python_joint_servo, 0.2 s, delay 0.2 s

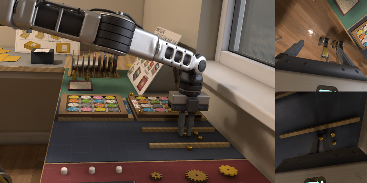R joints 75 56 -92 55 -88 73 -57, 503 -478 16, 0 0 -100, 84 -55 0, 13. L joints -25 126 38 128 -60 76 -126, 324 240 249, 0 0 -100, 0 -100 0, 110. Torso joints 365. Base. Camera -228 -1014 384, 67 69 -27, 73 -68 7
right.servo_j([1.310, 0.970, -1.614, 0.965, -1.542, 1.277, -0.995])
right.gripper.move(0.013)
left.servo_j([-0.439, 2.198, 0.656, 2.234, -1.046, 1.328, -2.207])
left.gripper.move(0.110)
torso.move(0.365)
base.move(0.000, 0.000, 0.000)

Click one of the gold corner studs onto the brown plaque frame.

right.servo_j([1.377, 0.996, -1.607, 1.091, -1.571, 1.348, -0.891])
right.gripper.move(0.006)
